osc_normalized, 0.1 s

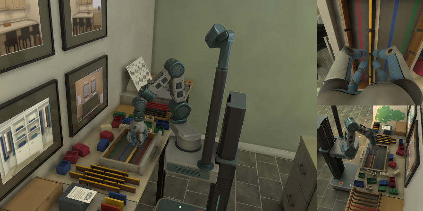R 371 27 860, 0 2 -100, 72 -69 -1, 27, tips 0 -23 157, 23 0 157, 0 23 157, -24 0 157. Base. Camera -83 1344 1749, 22 -88 -41, -96 -28 7

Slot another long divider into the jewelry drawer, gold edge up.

[0.004, 0.021, 0.004, 0.000, 0.000, 0.073, 0.79, 0.000, 0.015, -0.008, -0.020, 0.000, -0.010, 0.000, -0.017, -0.010, 0.017, 0.000, -0.010, 0.000, 0.000, 0.000]
